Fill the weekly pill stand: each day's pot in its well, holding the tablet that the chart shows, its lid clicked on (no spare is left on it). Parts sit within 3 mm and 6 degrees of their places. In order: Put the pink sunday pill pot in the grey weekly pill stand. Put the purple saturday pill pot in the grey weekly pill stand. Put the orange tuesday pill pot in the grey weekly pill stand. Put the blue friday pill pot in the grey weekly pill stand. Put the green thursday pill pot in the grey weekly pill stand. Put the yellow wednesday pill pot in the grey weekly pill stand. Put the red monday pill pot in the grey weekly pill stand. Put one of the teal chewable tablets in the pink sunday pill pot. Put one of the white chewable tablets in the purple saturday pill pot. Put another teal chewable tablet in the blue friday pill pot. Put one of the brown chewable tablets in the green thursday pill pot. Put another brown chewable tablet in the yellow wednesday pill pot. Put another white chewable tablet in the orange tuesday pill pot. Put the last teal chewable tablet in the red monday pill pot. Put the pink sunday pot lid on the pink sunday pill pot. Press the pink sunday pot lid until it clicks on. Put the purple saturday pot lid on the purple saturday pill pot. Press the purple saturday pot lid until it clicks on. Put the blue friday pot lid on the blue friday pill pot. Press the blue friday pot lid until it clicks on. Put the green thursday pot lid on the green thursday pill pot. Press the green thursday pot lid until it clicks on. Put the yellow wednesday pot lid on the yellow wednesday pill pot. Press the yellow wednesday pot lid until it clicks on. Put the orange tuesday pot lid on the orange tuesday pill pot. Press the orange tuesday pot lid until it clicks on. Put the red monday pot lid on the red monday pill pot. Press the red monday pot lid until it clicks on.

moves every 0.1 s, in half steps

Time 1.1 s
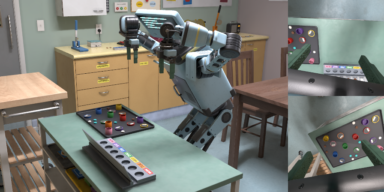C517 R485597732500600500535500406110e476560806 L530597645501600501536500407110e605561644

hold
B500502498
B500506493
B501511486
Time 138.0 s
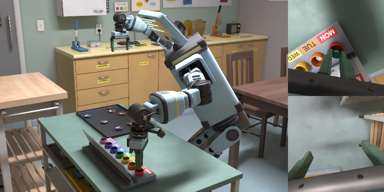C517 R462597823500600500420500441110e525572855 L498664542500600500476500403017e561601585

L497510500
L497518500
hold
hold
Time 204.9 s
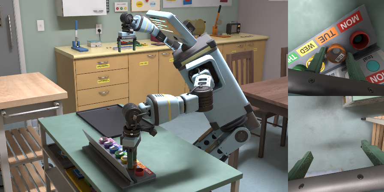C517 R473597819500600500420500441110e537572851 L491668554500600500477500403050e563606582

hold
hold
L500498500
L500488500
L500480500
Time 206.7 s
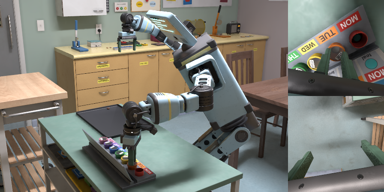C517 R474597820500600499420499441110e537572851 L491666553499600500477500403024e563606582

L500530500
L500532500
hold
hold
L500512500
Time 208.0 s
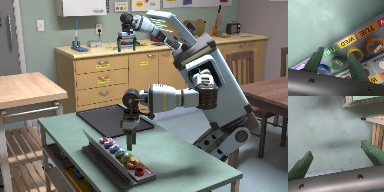C517 R473597819500600500420500441110e537572851 L489660581500600499477499403055e567604581

L495496614
L494498612
L492498611
Re500500500 L494498612e459512507
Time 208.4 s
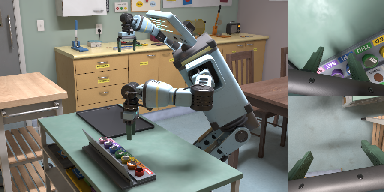C517 R473597819500600500420500441110e537572851 L488659605500600499477499403055e562606582

L494500612503500500500e454510511
L494500612e446510514
L495506611e436516521
L495504611
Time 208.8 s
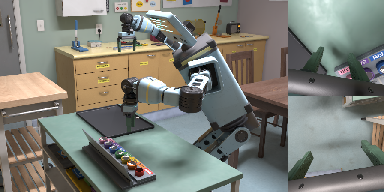C517 R473597819500600500420500441110e537572851 L487659629500600500477499403055e550609585

L495506611
L494506612
L494506612
L495506614
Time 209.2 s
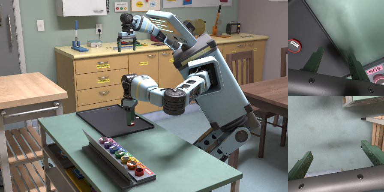C517 R473597819500600500420500441110e537572851 L486660653500600500477500403055e533614593

L495510611
L495518607e426518565
L496526598
L497532568
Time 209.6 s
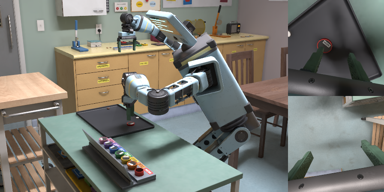C517 R473597819500600500420500441110e537572851 L485664676500600499477499403055e517618607

L499536537
L499522516
hold
hold
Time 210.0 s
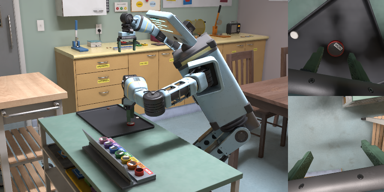C517 R473597819500600500420500441110e537572851 L485669681500600500477500403055e514621611

hold
L500516500
L501530502
L501534502
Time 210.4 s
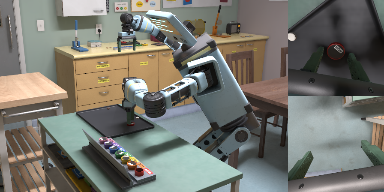C517 R473597819500600500420500441110e537572851 L485673682500600500477500403055e515623611

L500528500
L500518500
hold
hold
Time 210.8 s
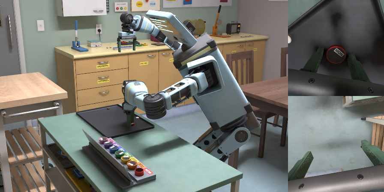C517 R473597819500600500420500441110e537572851 L485676682500600500477500403055e515625611

L500500500500500500482
hold
hold
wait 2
L500498500500500500494
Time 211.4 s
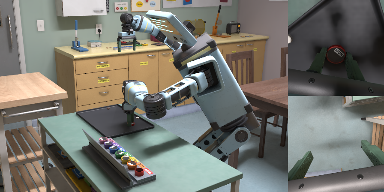C517 R473597819500600500420500441110e537572851 L485676682500600500477500403041e515625611

hold
L500500500
hold
L500498500
L500480500
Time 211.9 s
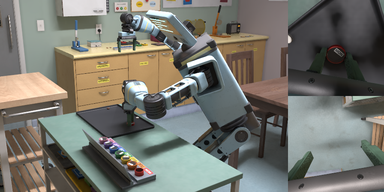C517 R473597819500600500420500441110e537572851 L485675682500600500477500403041e515625611

L500456497
L502432482
L504420460e515454470
L506432432
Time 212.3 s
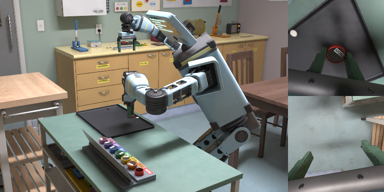C517 R473597819500600499420500441110e537572851 L485661676499600500477500403041e516618608

L509456408
L510478393
L510492390
L509496388
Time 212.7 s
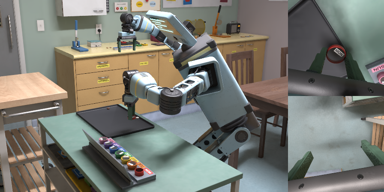C517 R473597819500600499420499441110e537572851 L487656653500600500477500403041e532613594

L510494390
L512496389
L511496387
L510496385
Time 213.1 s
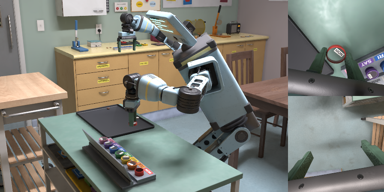C517 R473597819500600499420499441110e537572851 L490655629500600500477500403041e550609585

L511498387
L511498387
L509498388
L509500388
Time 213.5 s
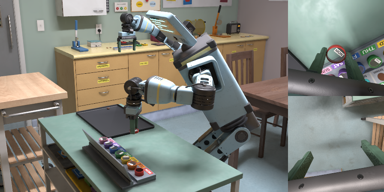C517 R473597819500600499420499441110e537572851 L492655605500600501477501403041e564605581

L512502389
L512502389
L510502390
L510502390
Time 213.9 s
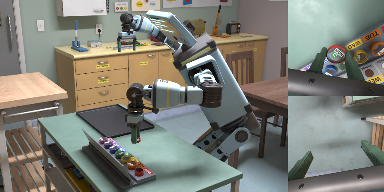C517 R473597819500600499420499441110e537572851 L494655581500600501477501403041e571602581

L509504388497500500500
L510506390
L510506390
L510504393
